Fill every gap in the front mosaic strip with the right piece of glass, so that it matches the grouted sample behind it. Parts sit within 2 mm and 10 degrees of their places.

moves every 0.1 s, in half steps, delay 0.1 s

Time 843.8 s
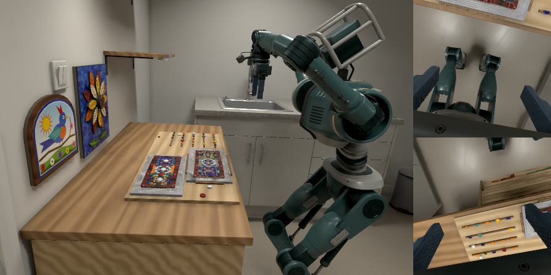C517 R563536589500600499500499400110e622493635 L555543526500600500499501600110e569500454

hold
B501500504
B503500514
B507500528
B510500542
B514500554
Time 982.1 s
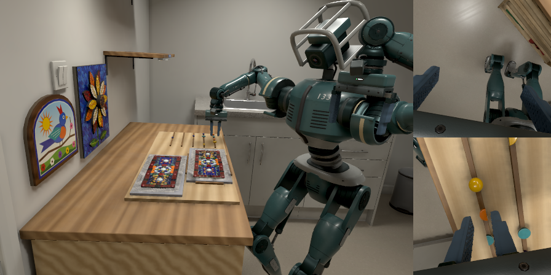C517 R519606593500600500400500498025e577527634 L595543411501600500446500584110e658522390

R499526504
R499518502
hold
R500504500
hold
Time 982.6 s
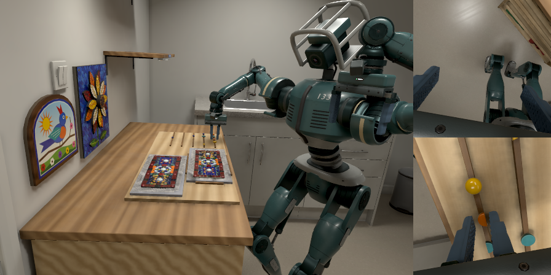C517 R519611594500600500400500498021e575527633 L595543411501600500446500584110e658522390

R500500500500502500480
hold
hold
hold
hold
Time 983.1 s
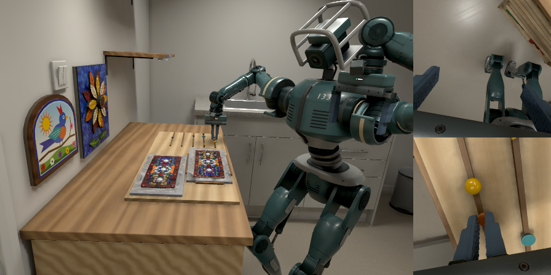C517 R519611594500600500400500499010e575527633 L595543411501600500446500584110e658522390

hold
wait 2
R500488500
R499476497
R499468485
R493468468
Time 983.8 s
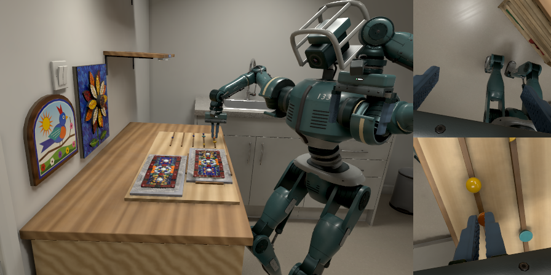C517 R518608593500600500400500499010e576527633 L595543411501600500446500584110e658522390

R484474438e454520500
R478480411e423534497
R476488398e403542488
R476494398
R476498398499502502500
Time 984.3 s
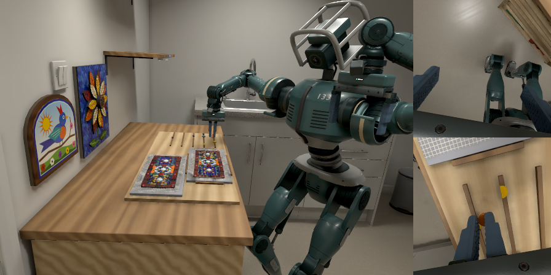C517 R513603570500600500400500499010e556535631 L595543411501600500446500584110e658522390

R474500397
R474500397500502500500
R474500395
R474500395
R474500395499500502500e413548410
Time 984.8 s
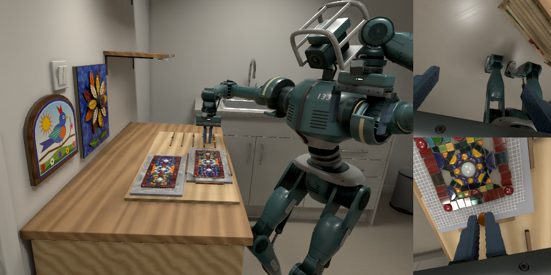C517 R508603545500600500400500501010e534548619 L595543411501600500446501584110e658522390

R476502398e426538409
R476504398499502502500
R479504414
R485504434
R490504459
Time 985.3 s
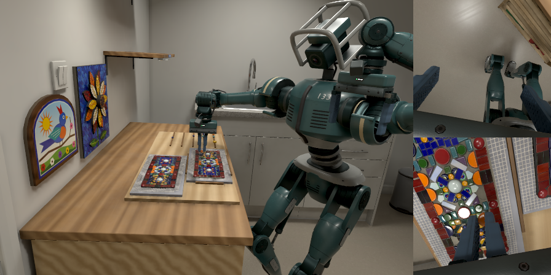C517 R502603520500600501400500502010e515559595 L595543411501600500446501584110e658522390

R495504477
hold
R501500498
hold
R500500500
R500502500
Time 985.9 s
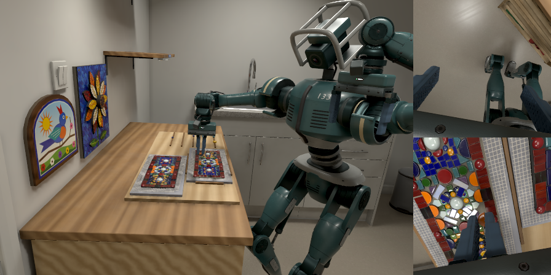C517 R501604515499600500400499502010e513560589 L595543411501600500446500584110e658522390

R500512500
R501522498
R501526498499500497500
R501522496
R501518498
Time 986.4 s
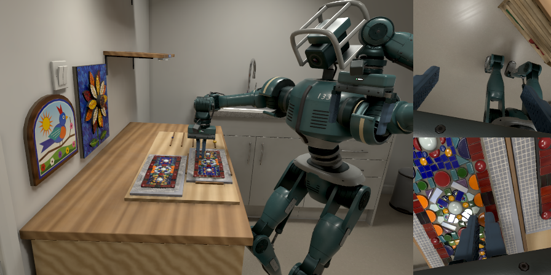C517 R501608515500600500400501502010e513562589 L595543411501600500446500584110e658522390

R500512500
R500506500
R500504500
hold
hold
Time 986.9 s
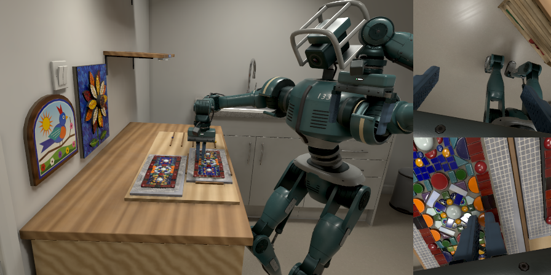C517 R502611515500600500400500502010e513563589 L595543411501600500446500584110e658522390

hold
R500500500500500500510
R500500500500500500506
hold
hold
hold
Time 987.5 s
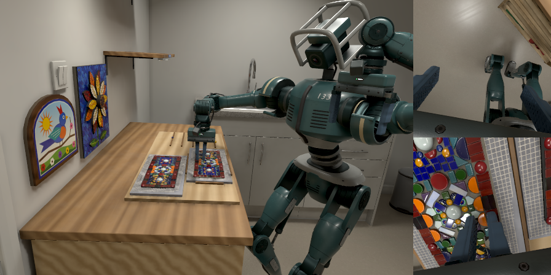C517 R502611515500600500400500502016e513563589 L595543411501600500446500584110e658522390

hold
R500488500
R499476504500500500509
R493470515
R486472531
R472478562
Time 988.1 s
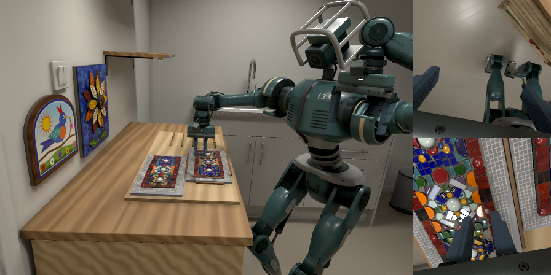C517 R500606517500600500400500502025e513561590 L595543411501600500446500584110e658522390

R457484589
R453492601500498500500
R453498603
R453500603
R451498602500498500500
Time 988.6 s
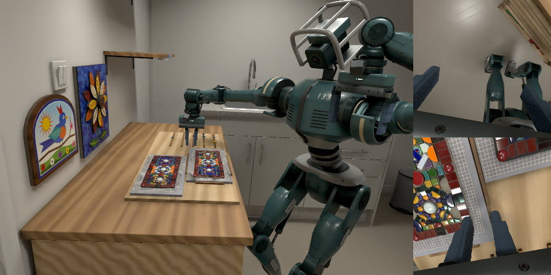C517 R489603541500600500400500501025e522555606 L595543411501600500446500584110e658522390

R450500604
R450500604
R452502604
R451502600500498500500
R451504602
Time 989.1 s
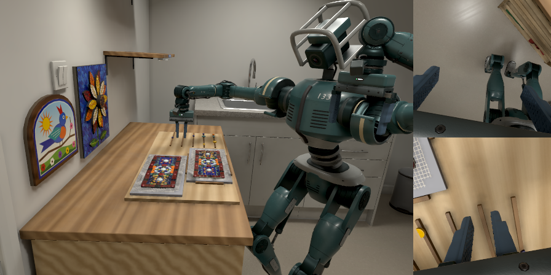C517 R476603568500600500400500500025e532549617 L595543411501600500446500584110e658522390

R451508600499498502500
R461512584
R469512566
R481510540
R490508520
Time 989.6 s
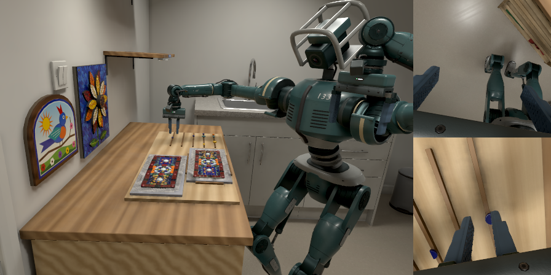C517 R465606590500600499400500499025e534548619 L595543411501600500446500584110e658522390

R496504507
hold
hold
hold
R499514502502498501496
R498526506
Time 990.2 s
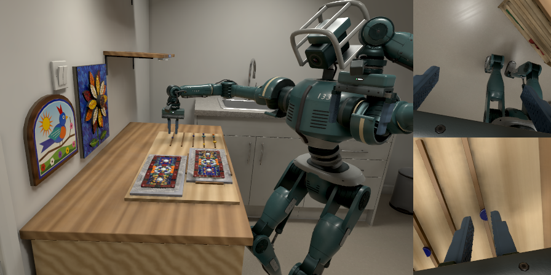C517 R464607592500600500400500499024e534548619 L595543411501600500446500584110e658522390

R499528504
R499520502
R500512500
hold
hold
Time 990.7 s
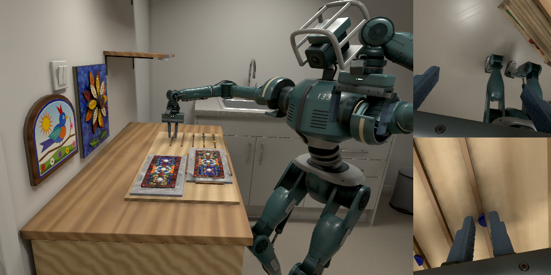C517 R464612593500600500400500498021e534549619 L595543411501600500446500584110e658522390

R500500500500500500480
hold
hold
hold
hold
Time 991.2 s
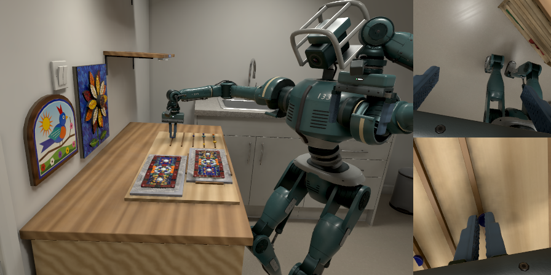C517 R464612593500600500400500498009e534549619 L595543411501600500446500584110e658522390

hold
R500488500
R503476499
R507466490
R515466473
R530472446
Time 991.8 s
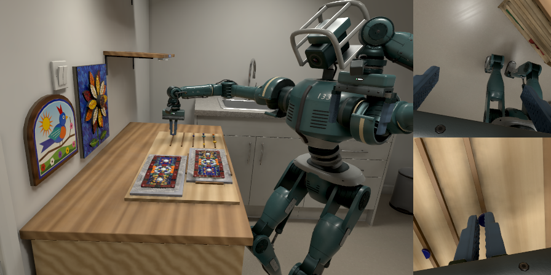C517 R465607591499600500400499498009e534548619 L595543411501600500446500584110e658522390

R543480423501502498500
R549490413
R547496410
R550498409500500500500
R549500411
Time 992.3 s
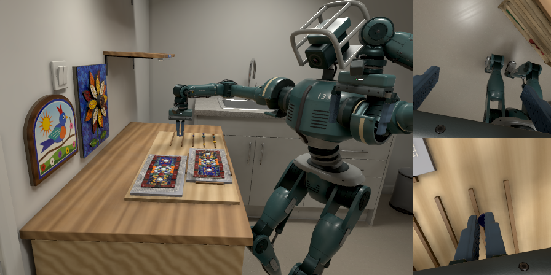C517 R476603570500600501400500499009e534548619 L595543411501600500446501584110e658522390

R549500411
R549500411e469510473
R547500410e468514469
R547500412e464520461
R549504413501502498500e461524456
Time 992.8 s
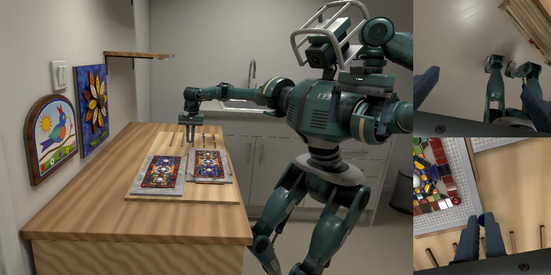C517 R490603547500600501400500499009e527551613 L595543411501600500446501584110e658522390

R546504414500502500500
R540504427
R533506443
R520504464
R510504480
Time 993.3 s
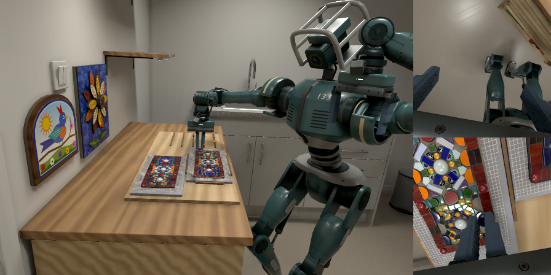C517 R501604527500600501400500500009e518558599 L595543411501600500446500584110e658522390

hold
hold
hold
R501510498
R501522498
R499526496498500499500
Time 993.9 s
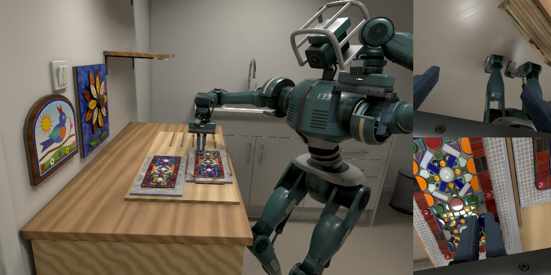C517 R502606526500600501400500500009e517558599 L595543411501600500446500584110e658522390

R499520497
R501516498
R500510500
R500506500
R500504500
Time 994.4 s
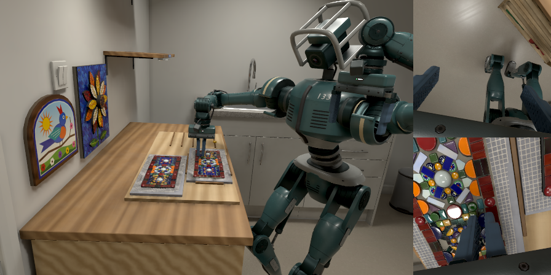C517 R501610525500600500400500500009e518560599 L595543411501600500446500584110e658522390

hold
hold
hold
R500500500500500500510
R500500500500500500506
hold
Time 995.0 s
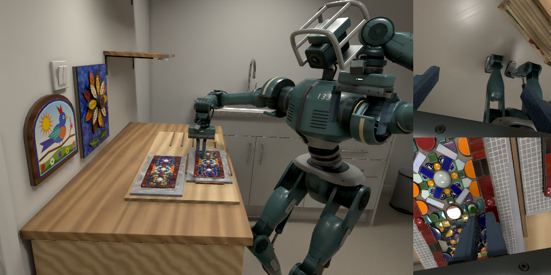C517 R501611525500600500400500500016e518560599 L595543411501600500446500584110e658522390

hold
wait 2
R500488500
R501476503500500500509
R501470515
R502474532
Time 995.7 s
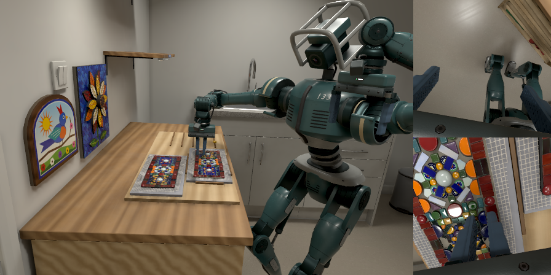C517 R502608526500600500400500500019e518559599 L595543411501600500446500584110e658522390

R503480564
R504484592
R505492602
R505496604
R505500604
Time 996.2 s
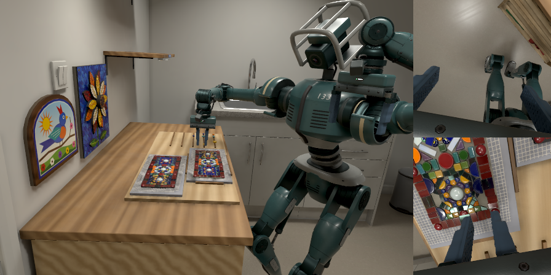C517 R502603544500600500400500500024e529551614 L595543411501600500446500584110e658522390

R507500605
R505500604501498498500
R504500606e584456539
R505502604
R505500604500500500500
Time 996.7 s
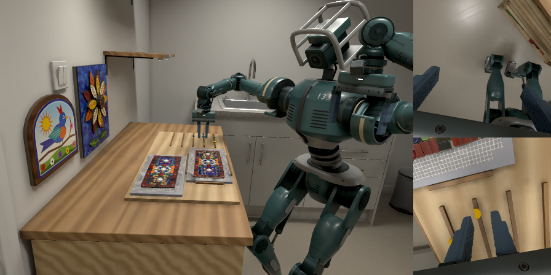C517 R503603572500600500400500499024e551537629 L595543411501600500446500584110e658522390

R505500604
R505502604500500500500
R504506606
R503510602
R504512587500498500500
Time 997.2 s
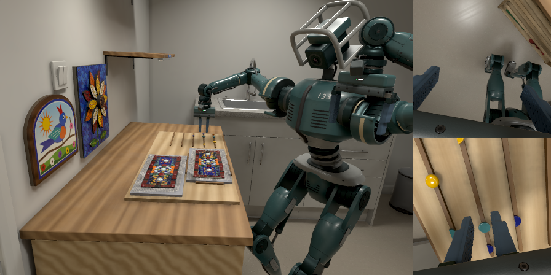C517 R504604600500600500400500499024e568529633 L595543411501600500446500584110e658522390

R503512564e522502503
R501510542
R501506523
hold
hold
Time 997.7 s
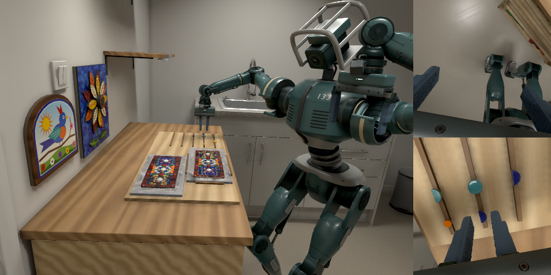C517 R504606616500600500400500498024e574528634 L595543411501600500446500584110e658522390

R500502500
hold
R500502500500500500496
R499512502
R499524504502500501500
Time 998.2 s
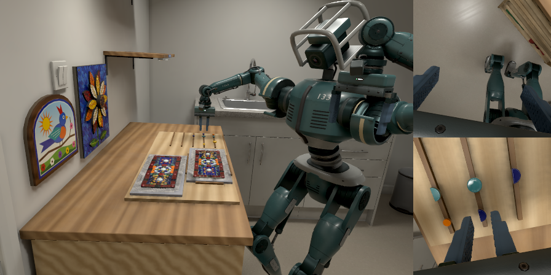C517 R504606616500600500400500498022e574528634 L595543411501600500446500584110e658522390

R499526504
R499518502
R500510500
hold
hold
